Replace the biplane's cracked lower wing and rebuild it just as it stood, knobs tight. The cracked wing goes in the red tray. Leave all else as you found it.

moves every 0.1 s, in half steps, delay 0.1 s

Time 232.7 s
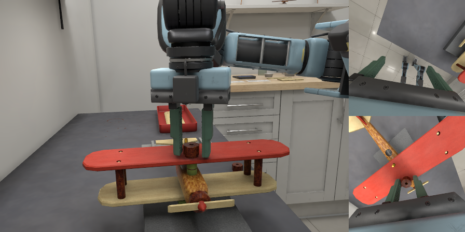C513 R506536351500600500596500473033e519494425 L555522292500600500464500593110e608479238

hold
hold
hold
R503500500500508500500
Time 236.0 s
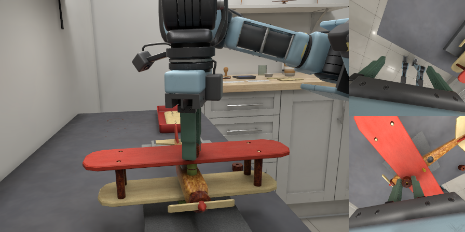C513 R506537351500600501528500596026e522482425 L555522292500600500464500593110e608479238

hold
R500500500500492500500
R500500500500452500500e500500500
R500500500500410500500
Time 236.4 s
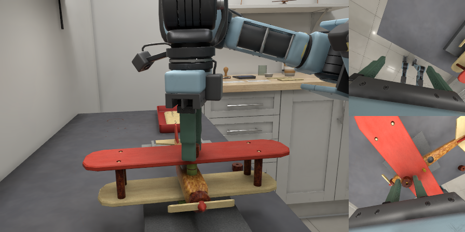C513 R506537351500600500525500597033e522483425 L555522292500600500464500593110e608479238

R500498500500392500500
R500500500501388502500
R500500500500388500500
R500500500500388500500e498506501
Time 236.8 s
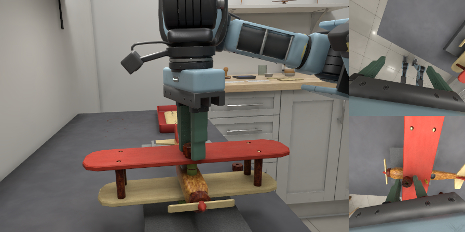C513 R506536351499600500451499587033e521485425 L555522292500600500464500593110e608479238

R500500500500388500500
R502500499502388499500
R500500500502386499500
R500500500500388500500
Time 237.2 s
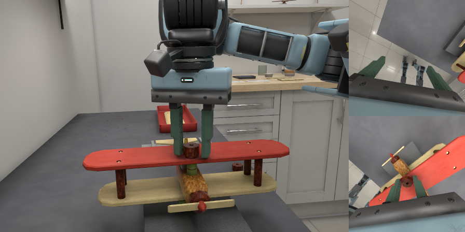C513 R506536351500600500402500521033e521487425 L555522292500600500464500593110e608479238

R500500500500388500500e498508501
R500500500500388500500
R500500500500388500500
R500502500500388500500e499506498
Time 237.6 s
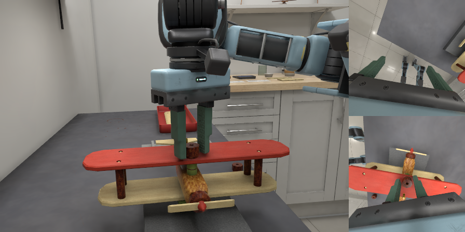C513 R506536351499600500420500440033e520490425 L555522292500600500464500593110e608479238

R500500500502386499500
R500500500502388499500
R500500500500388500500
R500500500500388500500
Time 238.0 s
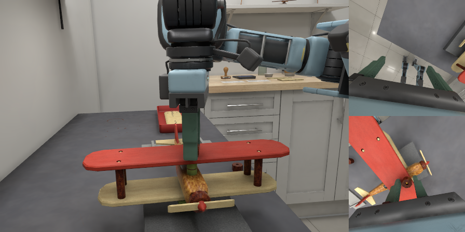C513 R506536351500600501493501400033e520491425 L555522292500600500464500593110e608479238

R500500500500388500500e500502500
R500500500500388500500
R500500500500388500500
R500502500500394500500
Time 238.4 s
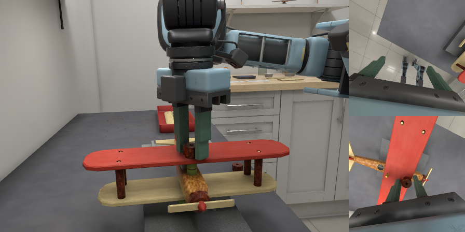C513 R506536351500600500571500429033e520493425 L555522292500600500464500593110e608479238

R500500500501434502500
R500500500501478502500
hold
hold
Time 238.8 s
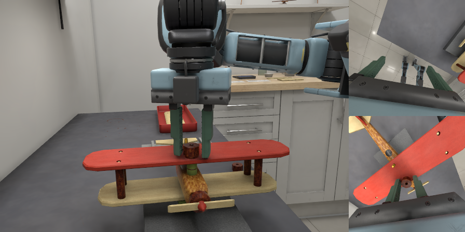C513 R506537351499600501596501473033e519494425 L555522292500600500464500593110e608479238

R500500500500500500467
hold
hold
hold
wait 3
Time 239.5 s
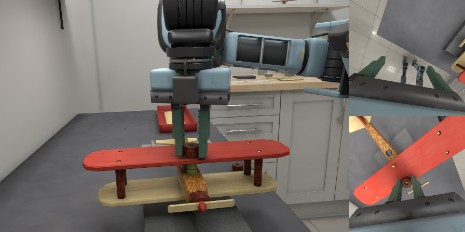C513 R505537351499600501596501473025e519494425 L555522292500600500464500593110e608479238

hold
R502500499500526500500
R502500499499572498500e500492500
R502500499499604498500
R502500499500614500500
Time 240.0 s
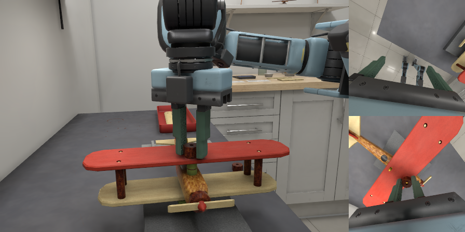C513 R505537351499600501581501441025e520494425 L555522292501600500464500593110e608479238

R502500499500614500500
R502500499498614501500e503486503
R502500499498616501500
R502500499498616501500
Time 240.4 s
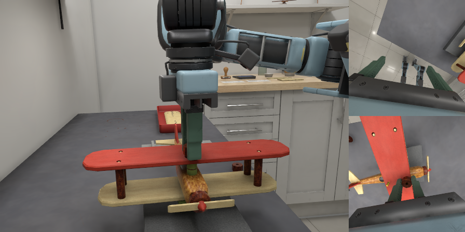C513 R505537351499600501506501400025e520492425 L555522292500600500464500593110e608479238

R502500499497614500500
R502500499497612500500
R502500499498614501500e503488503
R502500499498616501500
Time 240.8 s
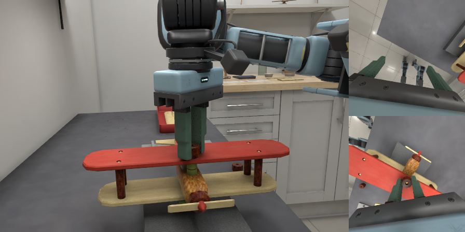C513 R505537351500600501428500431025e520490425 L555522292500600500464500593110e608479238

R502500499498614501500
R502500499498616501500
R502500499498614501500e503488503
R502500499498614501500
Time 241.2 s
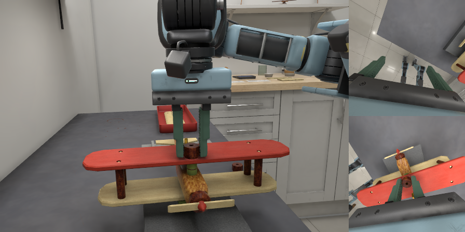C513 R505537351500600501401500511025e520488425 L555522292500600500464500593110e608479238

R502500499498614501500
R502500499498616501500e504484502
R502500499498616501500
R502500499500614500500
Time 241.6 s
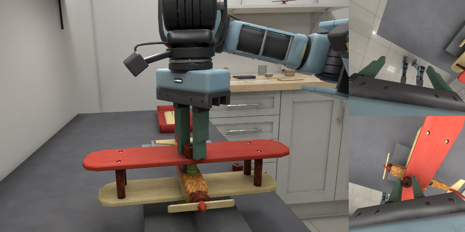C513 R505537351500600500445499584025e521485426 L555522292501600500464500593110e608479238

R502500499500614500500
R502500499500616500500
R502500499500614500500e505482496
R502500499498614501500
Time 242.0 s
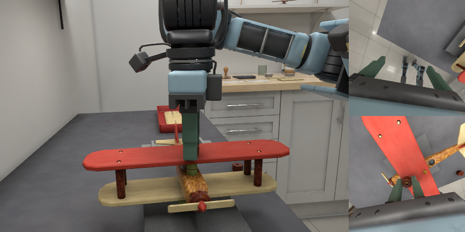C513 R505537351500600501528499596025e522483425 L555522292500600500464500593110e608479238

R502500499498616501500
R500500500500616500500
R498500501500590500500
R500500503500546500500
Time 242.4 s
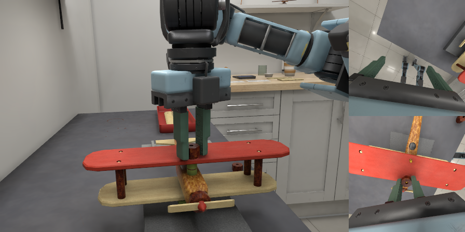C513 R506537350499600501590500544025e523479425 L555522292500600500464500593110e608479238

hold
hold
R500500503500502500512
hold
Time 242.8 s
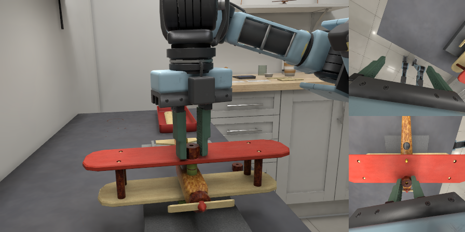C513 R506537350499600501594500534024e523479425 L555522292500600500464500593110e608479238

hold
hold
R499496498
R500484500
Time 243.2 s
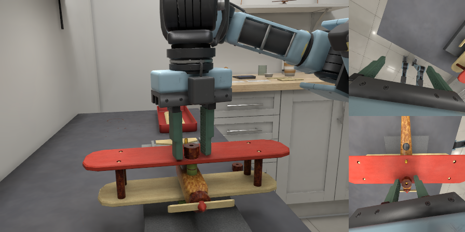C513 R506537351500600501594500533036e523479425 L555522292500600500464500593110e608479238

R502468499
R503456503500498500500e510474502
R508454512500492500500
R516470531500478500500
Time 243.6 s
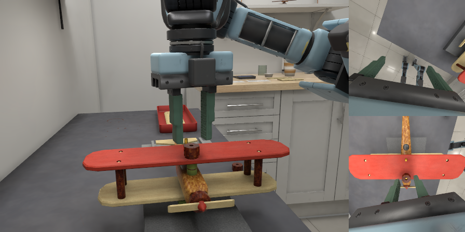C513 R506529351499600501594500534036e524476425 L555522292501600500464500593110e608479238

R529494552500462500500
R542516575500448500500
R552526593502436499500
R556532600502430499500
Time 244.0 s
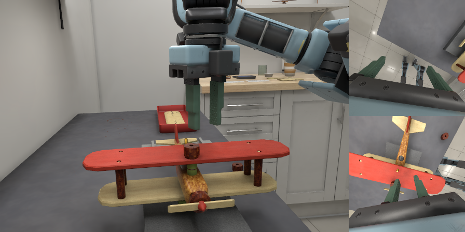C513 R513529365499600500578501563036e525475437 L555522292500600500464500593110e608479238

R557532602500428497500
R557532602502428499500e534532603
R557534602502428499500e543534601
R556546597502430499500e548544601
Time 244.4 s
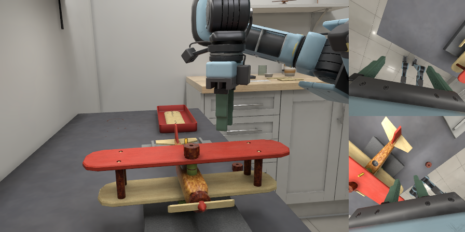C513 R526536387499600500534500594036e531483460 L555522292500600500464500593110e608479238

R548560588500436500500e552548587
R535576565502454499500
R521584540502472499500
R511570519500486500500
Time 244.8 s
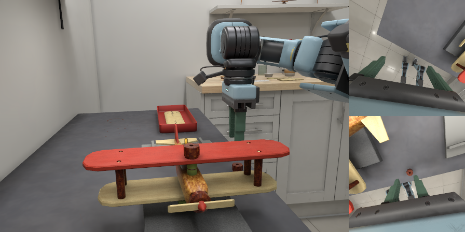C513 R536551404499600500493500600036e541493479 L555522292500600500464500593110e608479238

R505546506500496500500
R500522500
R500508500
hold
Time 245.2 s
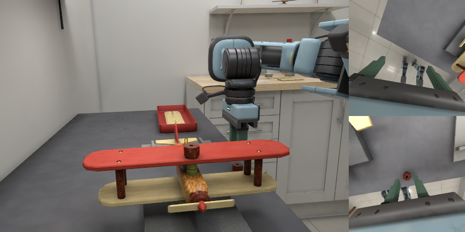C513 R537559405499600500489500599036e542498482 L555522292500600500464500593110e608479238

hold
R500518500500504500500
R500534500499508498500
R500540500
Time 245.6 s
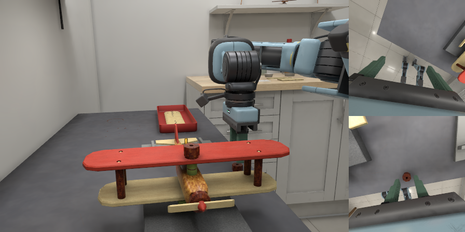C513 R537562405500600500491500600036e542499482 L555522292500600500464500593110e608479238

R500536500500502500500
R500522500
hold
hold
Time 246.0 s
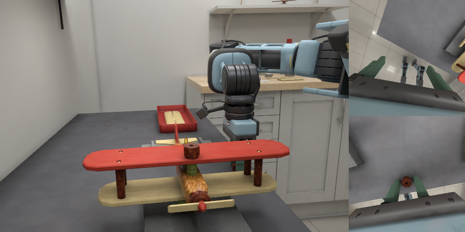C513 R537568405500600500493500600036e542502481 L555522292500600500464500593110e608479238

R500500500500500500483
hold
hold
hold
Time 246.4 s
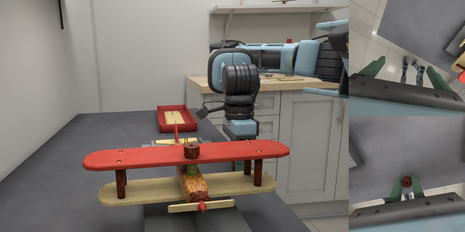C513 R537568405500600500493500600025e542502481 L555522292500600500464500593110e608479238

hold
R499500498500500500494
hold
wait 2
R500480500
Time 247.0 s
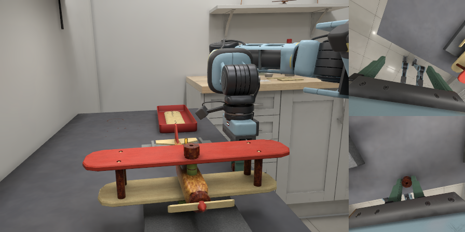C513 R537568405500600500493500600025e542502481 L555522292500600500464500593110e608479238

R499460498500496500500e501480502
R492448491500476500500e495472491 Le500498500
R484446479500454500500
R474452467500430500500
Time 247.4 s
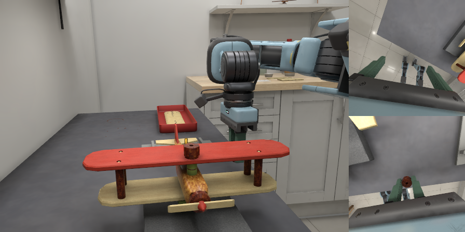C513 R535560404500600500480500598025e541498481 L555522292500600500464500593110e608479238

R466460458500410500500
R463464455500404500500e469476455
R466464455500402500500e472474456
R466462455501402502500e473480457
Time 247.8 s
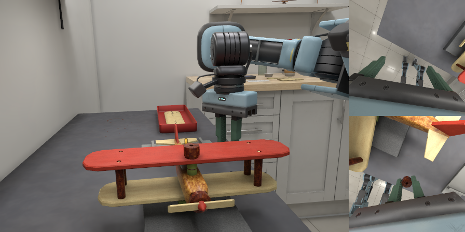C513 R528550395500600500423500564025e535493472 L555522292501600500464500593110e608479238

R465462457498402501500e476484454
R463464455500402500500e477484456
R463464455500402500500e478488453
R466464455500402500500e479490452
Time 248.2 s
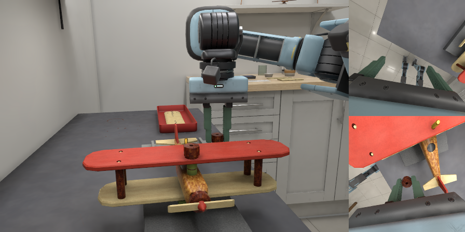C513 R520542385500600500400500495025e530489462 L555522292501600500464500593110e608479238

R466464455498402501500e483488456
R465464457498402501500e483492454
R465462457500402500500e485490452
R465464457501402502500e485490447
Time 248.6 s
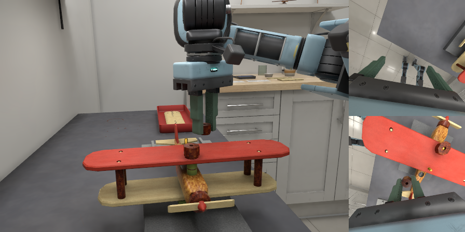C513 R512534375500600500430500429025e526487452 L555522292500600500464500593110e608479238

R465464457501402502500e487492445
R466466455500402500500e488494444
R467470457500402500500e492492448
R474490467500406500500
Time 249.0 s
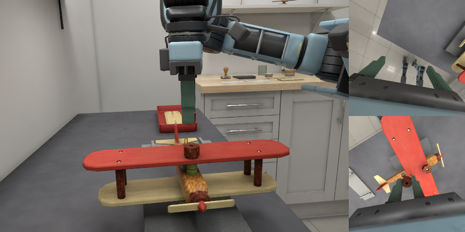C513 R506527366500600500488500401025e523485440 L555522292501600500464500593110e608479238

R483512480500414500500
R492524491500434500500
R497522497498458501500
R500514500498480501500
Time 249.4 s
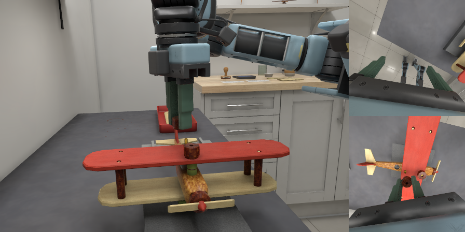C513 R501528361500600501551500414025e521487433 L555522292500600500464500593110e608479238

hold
hold
R508502506
R516504512
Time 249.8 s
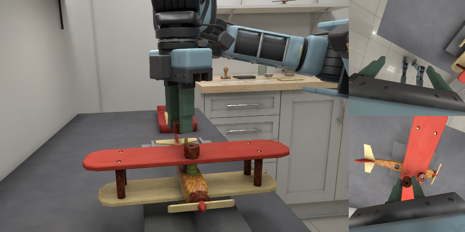C513 R502530361500600500556500417025e521489434 L555522292500600500464500593110e608479238

R513510512
R507516505502500499500
R501520502
R500520500
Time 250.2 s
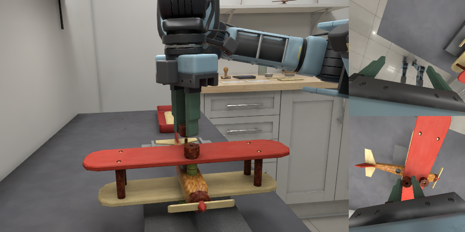C513 R504532363500600501556500417025e521490436 L555522292500600500464500593110e608479238

R500518500
R500514500
R500510500
hold
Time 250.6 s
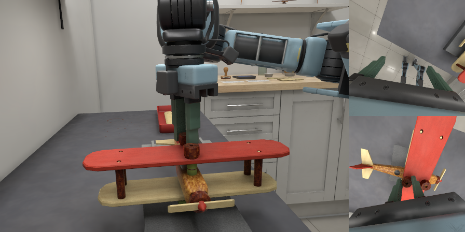C513 R504536363500600501556500417025e521492437 L555522292500600500464500593110e608479238

hold
R500504500500548500490e503488503
R500504500500598500500
R500504500500614500500
R500504500500616500500
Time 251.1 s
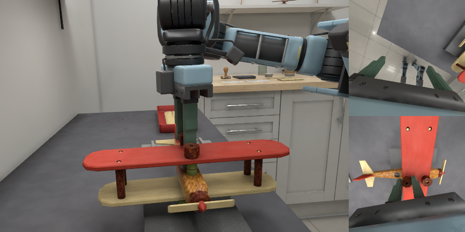C513 R504536363500600501523500403025e521490437 L555522292500600500464500593110e608479238

R500504500501616502500
R500504500501616502500e504486505
R500504500498616501500
R500504500498618501500
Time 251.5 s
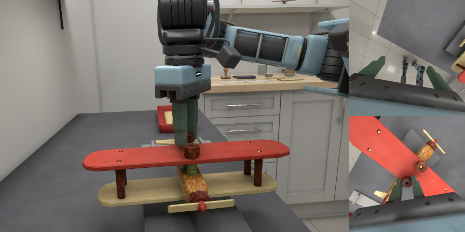C513 R504536363500600501441500420025e522488437 L555522292500600500464500593110e608479238

R500504500500618500500
R500504500500616500500e503488500
R500504500500616500500
R500504500500618500500
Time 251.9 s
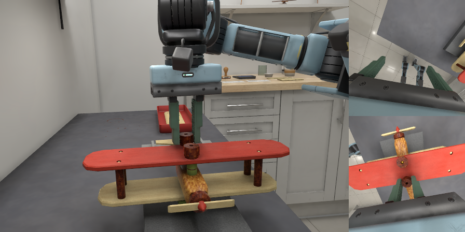C513 R504536363500600500400500495025e522486437 L555522292500600500464500593110e608479238

R500504500500616503500e504484499
R498504501501616502500
R498504501500616500500
R498504501500616500500
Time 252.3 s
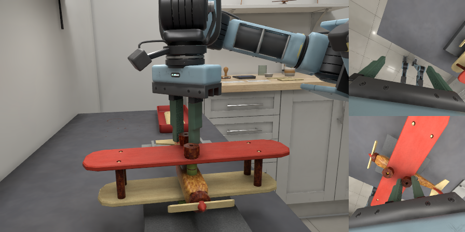C513 R504536363500600500433500574025e523483437 L555522292500600500464500593110e608479238

R498504501500616500500e504484499
R498504501501616502500
R498504501501616502500
R498504501500616500500
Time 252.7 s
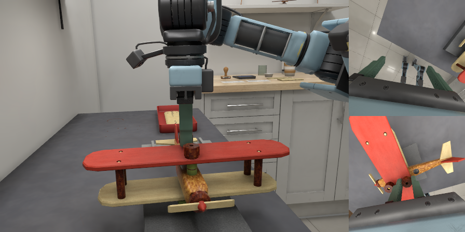C513 R504536363500600501514499599024e524480437 L555522292500600500464500593110e608479238

R498504501500616500500e506482498
R498504501500610500500
R498504501501568502500
hold
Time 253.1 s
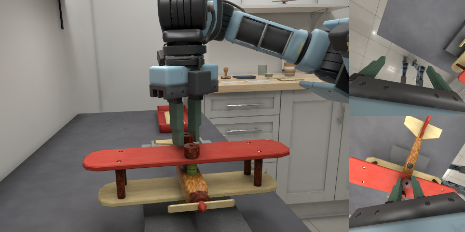C513 R504536363500600501584500554024e525477437 L555522292500600500464500593110e608479238

R498504501500504500500
hold
R498504501500500500510
R498504501500500500509
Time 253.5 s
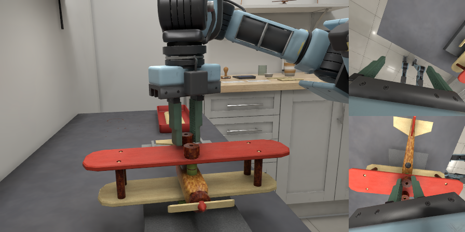C513 R504536363500600501589500545024e525476436 L555522292500600500464500593110e608479238

hold
hold
R500498500500492500500
R500498500500452500500
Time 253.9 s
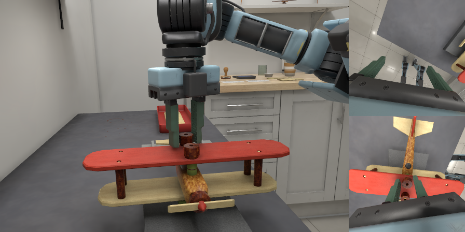C513 R504536363500600501589500545033e525476436 L555522292500600500464500593110e608479238

R500500500500412500500
R500500500500394500500e497510503
R500500500500388500500
R502500499500388500500
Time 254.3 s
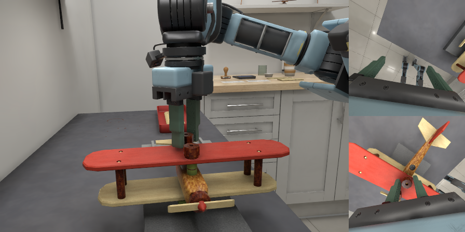C513 R504536363500600501552500585033e524479437 L555522292500600500464500593110e608479238

R500500500500390500500
R500500500500390500500
R500500500500390500500e497510500
R500500500500388500500
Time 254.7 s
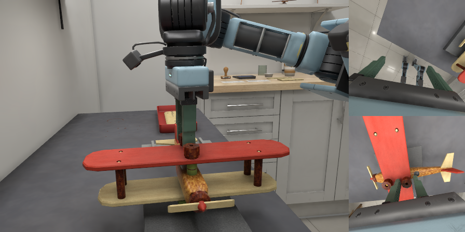C513 R504536363500600500470500596033e523483437 L555522292500600500464500593110e608479238

R500498500500388500500
R500500500500390500500e497510500
R500502500503390500500
R500500500501390502500
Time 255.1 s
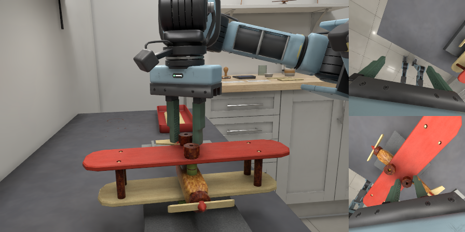C513 R504536363500600500409500541033e522485438 L555522292500600500464500593110e608479238

R500500500500388500500e497508497
R500500500502388499500
R500498500502390499500
R500500500502390499500
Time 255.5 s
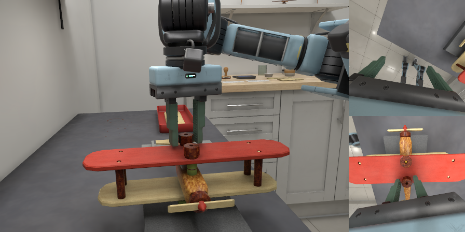C513 R504536363499600501409500459033e522487437 L555522292500600500464500593110e608479238

R500500500499388498500e498508501
R500500500500388500500
R500500500500390500500
R500500500502390499500e499506498
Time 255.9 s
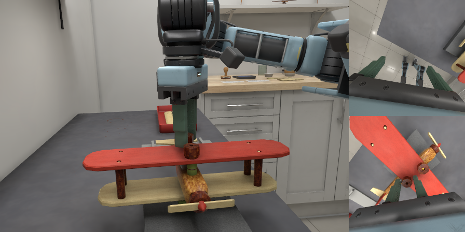C513 R504536363500600500461500408033e521489437 L555522292500600500464500593110e608479238

R500500500502388499500
R500498500500388500500
R500500500500390500500
R500500500500390500500e499506498
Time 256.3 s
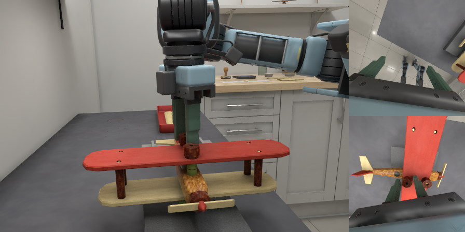C513 R504536363500600501552501415033e521491437 L555522292500600500464500593110e608479238

R500502500500398500500
R500500500500436500500
R500500500
hold
